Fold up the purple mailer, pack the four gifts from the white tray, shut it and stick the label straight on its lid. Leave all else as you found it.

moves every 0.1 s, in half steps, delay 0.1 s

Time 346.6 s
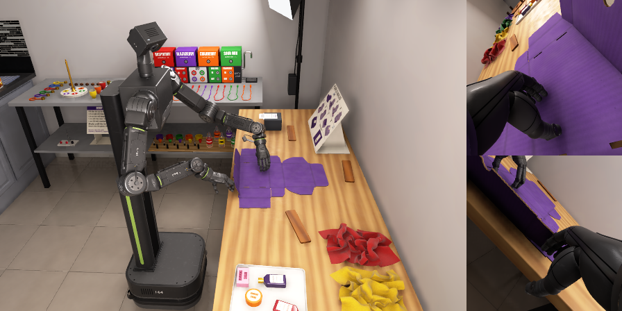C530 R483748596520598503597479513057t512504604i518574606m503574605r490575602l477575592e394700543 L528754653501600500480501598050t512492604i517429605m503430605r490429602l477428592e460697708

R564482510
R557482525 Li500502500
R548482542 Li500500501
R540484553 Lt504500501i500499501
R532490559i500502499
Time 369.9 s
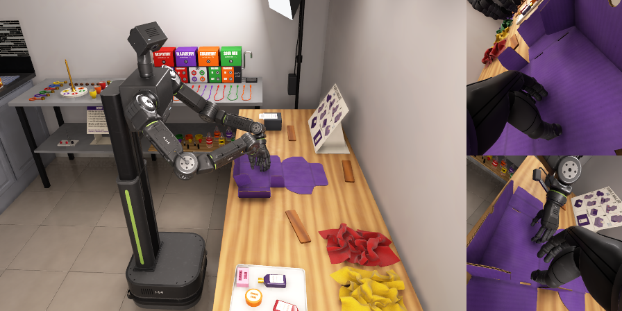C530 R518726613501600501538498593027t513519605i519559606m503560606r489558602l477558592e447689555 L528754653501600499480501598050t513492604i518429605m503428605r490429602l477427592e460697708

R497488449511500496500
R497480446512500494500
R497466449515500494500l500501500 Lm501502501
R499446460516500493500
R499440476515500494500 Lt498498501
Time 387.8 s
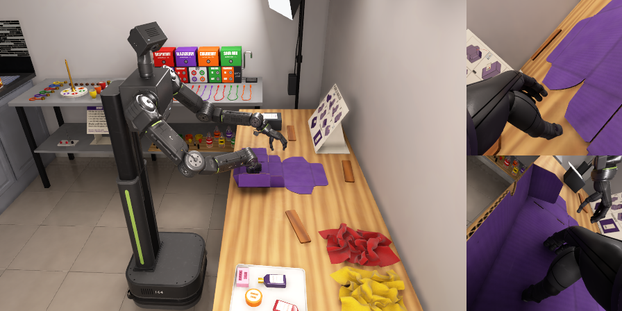C530 R515754632501600502530498595078t513495604i518586605m503586605r489585602l477585587e450695568 L555748689518598494406519529051t513493605i517429606m503429606r489429602l477427592e454701718

hold
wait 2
Rm499501502
L500504497
L499512492
L500516487
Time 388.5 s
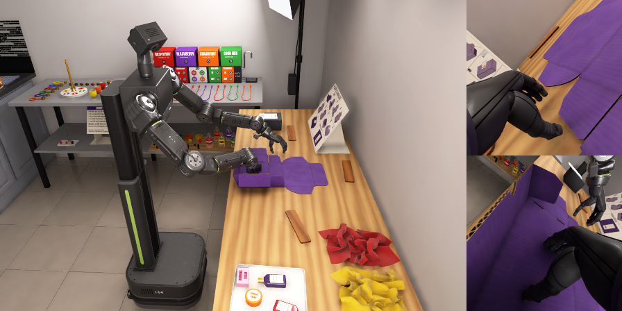C530 R515754632501600502530498595077t513496604i518586605m503586605r489585602l477585587e450695568 L555751688518598495406519529051t513493605i517429606m503429606r489429602l477427592e455701716

L500514487
L500508487
L500506487
Rm499501501 L500502487497500500500t502499500
L499490489495500496500t503498500
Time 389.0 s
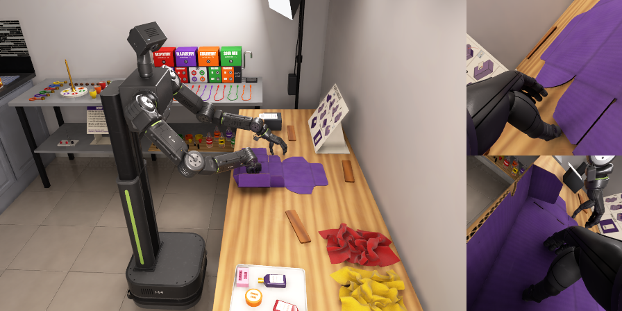C530 R515754632501600502530498595077t513496604i518586605m503586606r489585602l477585587e450695568 L555753686518598495406519529051t510493605i517429606m503429606r489429602l477427592e455701714

L499476492493502492500
L499464492491502492500t505498500
Rm499501500 L497456487491502495500t506497500
L498454480487502500500t507497500
L498452470485502503500t508496500
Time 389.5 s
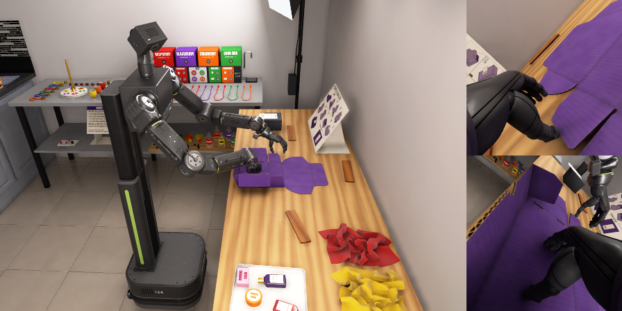C530 R515754632501600502530498595077t513496604i518586605m503585605r489585602l477585587e450695568 L555748684521597491407523530052t508494604i517429606m503429606r489429602l477427592e453702716

Rm499502501 L499450453478504505500t510496500
L499452435472506509500t512495500
L497466418470508509500t514495501
L497488408470506509500t517494501
Rt500501500 L497516402477504507500t518494501
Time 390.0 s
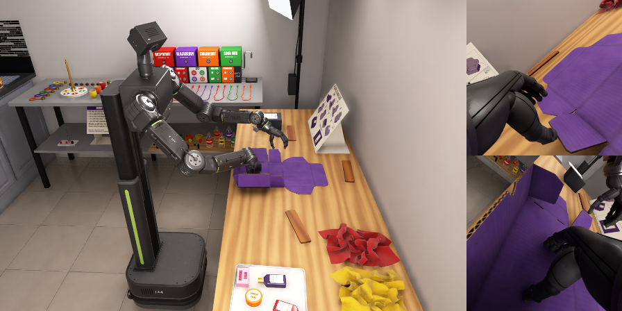C530 R515754632501600501530499595076t513496604i518586605m503584605r489585602l477585587e450695569 L555737676517596476408524530052t504494603i517429606m503429606r489429602l477427592e455700715

Rm500506501 L496544407t519495501
Rt501500500 L499564419498498499500t507500501
Rm500506501 L499556438509496495500t503502501
L494550454515496494500t499502501
Rm498507501 L494544467515496494500t496502501
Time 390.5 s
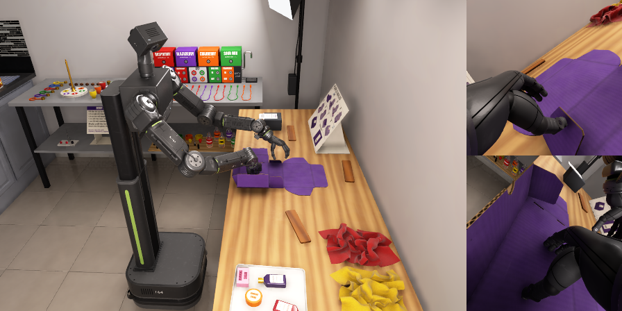C530 R516754631501600501530498595075t514497604i518586605m504583605r489585602l477585587e450695568 L554743657514594469407524529046t524488604i517429606m503429606r489429602l477427592e457701704

L496530479511498496500t494503500
Rt499500500m498508501 Lt494503500
Lt494503500
Rm498508500 L501494508501498498500t494502500
L501472524507498498500t495502500
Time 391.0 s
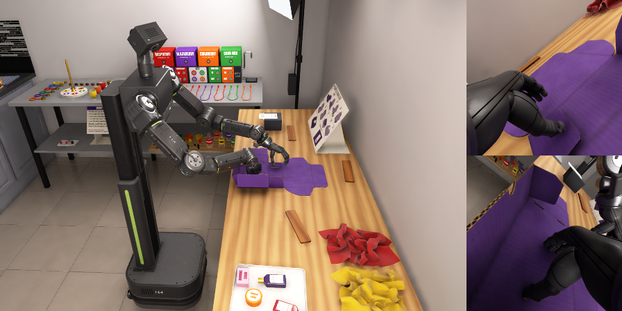C530 R515754631501600502530498595074t514498604i518586605m504584606r489585602l477585587e450695568 L553749653517596476408524529049t517491605i517429606m503429606r490429602l477427592e457701699

Rt498499500m498509500 L503450544511496496500t496501499
L504440565511498496500t497501499e497500554
L505442579507498498500e499494568
Rm498509500 L504446588t500499500
L501452581503504500500t501495500i500503499m500504499r500504500l500503500
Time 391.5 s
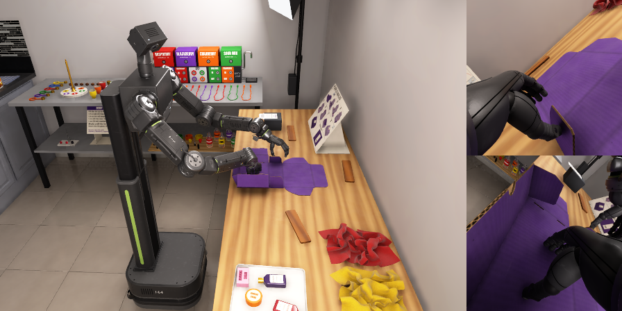C530 R515754631501600502530498595076t514498604i518586605m503586606r489585602l477585587e450695569 L554740662520596482408524529051t511493604i517429606m503429606r490429602l477427592e455702707

Rt498500500m499506500 L496462559508516496500t501494501i500508500m500505500r500505500l500509500
Rm500504500 L492476532515530494500i500510500m500505500l500509500
Rm500502500 L487488510519538492500t501495500i500505500m500505500r500505500l500503500
Rm501500500 L486494499519542492500i500504500m500505500r500505500l500503500
Rm500499500 L484496495519544492500t500496500
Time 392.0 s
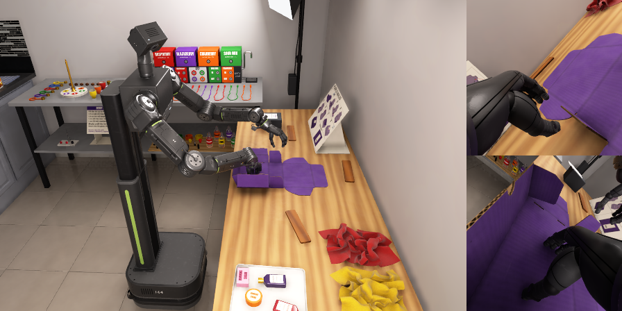C530 R515754632501600501530499595079t514497604i518586605m502591605r489585602l477585587e450695569 L553733674521597487413524543038t512487605i517438605m503435606r490434602l477436592e456699718

Rm501498500 L482496493519544492500t500499500m500501500
Rm501497500 L482496493519544492500t501488498i500507499m500503499
Rt497501500m501496501 L483498492519544492500t500498500i501500500m500501500
L482498493522544492500
Rm501495502 L482498493522544492500
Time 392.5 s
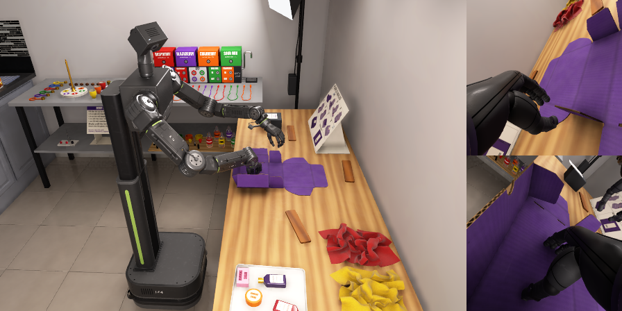C530 R516754632500600500530500595079t514496604i518586605m503590604r489585602l477585587e451695569 L550732673523597494432521571024t513478604i517443605m503440605r490438602l477437592e457696723

Rm501494502 L482496493522544492500i500499500
Rm501493502 L482498493519544492500
Rt496501499m501492502 L483498492519544492500
Rm501491502 L483498492519544492500
Ri499500500m502490502 L483498492521544494500
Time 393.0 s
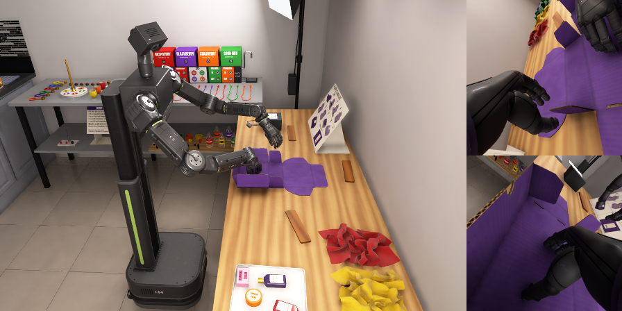C530 R516754632501600501530499595079t514496604i518586605m503590604r489585602l477585587e451695569 L546732672528596500459512591030t513482605i518440605m503439605r490438602l477437592e460693725

L487504494519544492500
Rt495503501m502489503 L497524495516544493500
Rm502488502 L509542495511542493500
Rm502487502 L523560498507538495500
Rt496503500i501500500m502487502 L524562499503532497500
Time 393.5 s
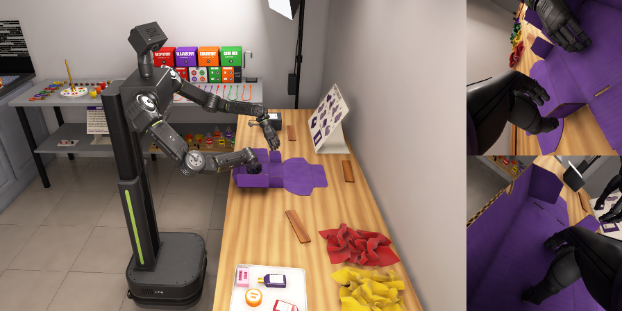C530 R516754632501600501530499595080t513495604i517586605m503589605r489585602l477585587e450695569 L545735671534594502490501599030t513482605i518440605m503439605r490438602l477437592e463690723

Rm502487502 L518542499
Rm502486502 L507520498
Rt497503500
Rm501485502
hold
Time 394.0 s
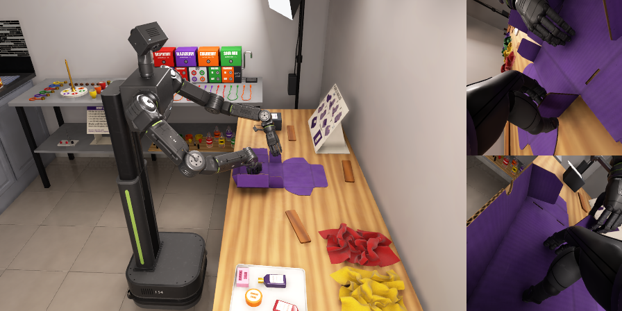C530 R516754632501600501530498595079t512495604i518586605m504588605r489585602l477585587e450695569 L548743670535594498504500600030t513482605i518440605m503439605r490438602l477437592e467688715

Rt498502500
Rm501488501
Rt499502500
L498500499
hold
Rt500502500
hold
Rm501490502
Rt501502501
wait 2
Rt501501500
Rm500491502 Lt500499500m500501500r500501500
Rt502501500 Lt500494500i500505500m500505500r500506500l500504500
hold
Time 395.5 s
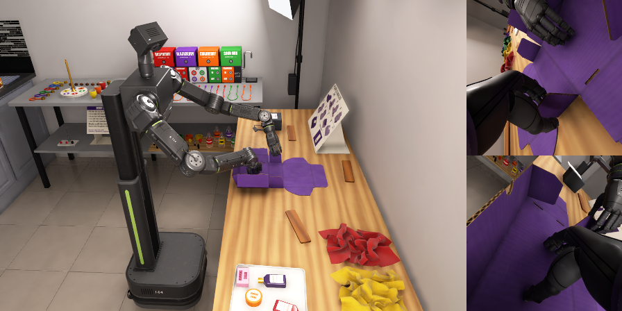C530 R516754632501600502530498595076t512496604i518586605m504585605r489585602l477585587e450695569 L548743670535593499504500600029t513482605i518440605m503439605r490439602l477437592e467688715

Lt500495500i500505500m500505500r500506500l500504500
Rm500492501 Lt500495500i500505500m500505500r500506500l500506500
Rt503501500 Lt500495500i500505500m500505500r500506500
Lt500495500i500505500m500506500r500506500l500506500
Lt500495500i500505500m500506500r500506500l501507500
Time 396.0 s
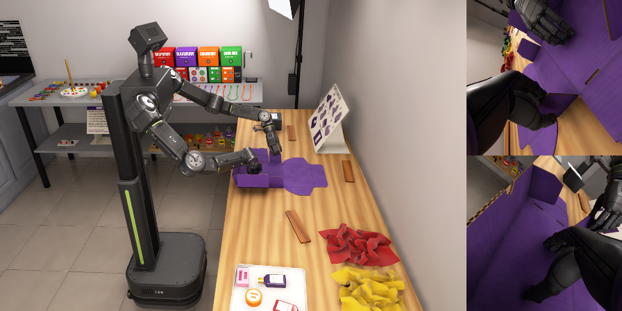C530 R516754632501600502530498595076t512496604i518586605m503585605r489585602l477585587e450695569 L548743670535593499504500600014t513474605i518447605m504447606r490448603l476445592e467688715

Lt500495500i500505500m500506500r500506500l501506500
Lt500495500i500505500m500506500r500506500l500507499
Rt504501500m500492501 Lt500495500i500506500m500506500r500505499l500506499
Lt500495500m500503500
Lt500491496i499503498m500502498r500504500l500504500
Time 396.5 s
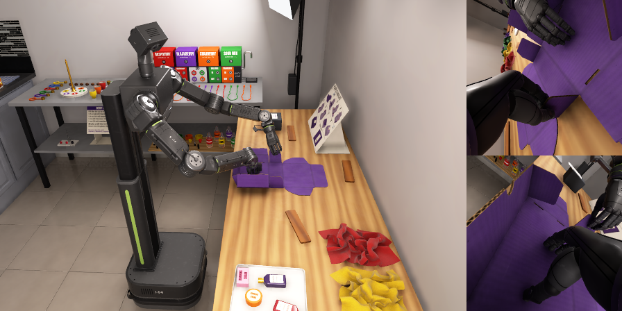C530 R516754632501600502530498596076t512496604i518586605m503585605r489585602l477585587e450695569 L548743670535593498504500600001t513468605i518454606m503455606r489456603l477454592e467688715

Rt504501501m500493502 L498500499t501483493i499506497m500503497r500503500
Rt504500501 Lt502479490i499508495m500505496r501503499
R495516496 L489494494499502492500t502480491r501505498
R495520496 L477488487499506479500i500509496l500501500
R494522495t504501500 L460484486498506468500m501506498r501505498
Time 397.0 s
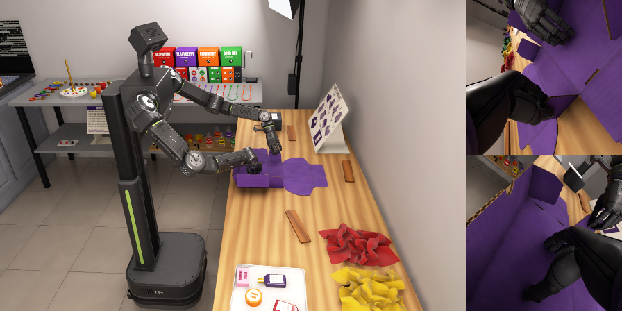C530 R516754632501600501530498596076t513496604i518586605m504585605r489585602l477585587e450695569 L548743670536593498504500600000t513466604i517455605m503455605r489457603l476458592e466688715

R494526495t503501500m500494502 L451484491498504465500
L446488497497502472500m501505498r501506497
Rm499495502 L447492498498500480500
Rm498496502 L460494499496500489500
Rt502502500 L476494498
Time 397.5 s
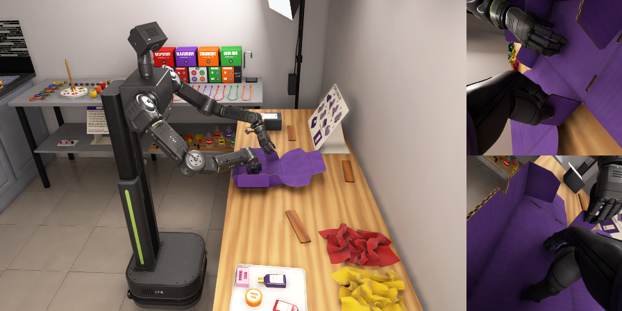C530 R516754632501600502529498596077t514495604i518586605m506584605r489585602l477585587e450695569 L540740669555583497507499600000t512467605i519456605m504456605r489457603l476459592e455696727

Rt501502500m497497502 L488496498498500499500
Lt503479491i498507497r501505498
Rt500503500m496498502
Rt499503500
Rm496498503
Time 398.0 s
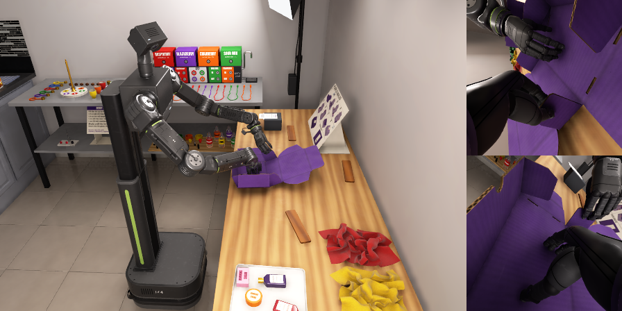C530 R516754632501600502529498596078t515494603i518586605m505584605r489585602l477585587e450695569 L537740669557582496507500600000t512467605i517456605m504456605r489457603l476459592e452697729

Rm496498503
Rm496499503
hold
Rt499502500m495499502
hold
Lm500504498r502506497
Rt499503500m495500502
Rt499503501
R498526496m495500502
hold
Rm495501502 Li500506498
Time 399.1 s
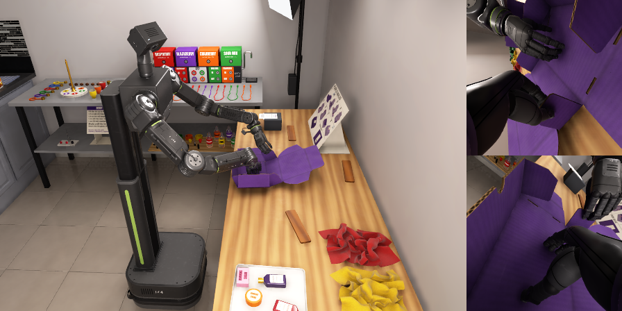C530 R515754632501600502529498596078t514494604i518586605m504584605r489585602l477585587e450695569 L537740669557582496507500600000t512467605i517456605m503456605r489457603l476459592e452697729

Rt499503500
Rm495502502
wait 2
Rm494502501
Lm500503498
Rt498502500m494503501
hold
Rm496502502
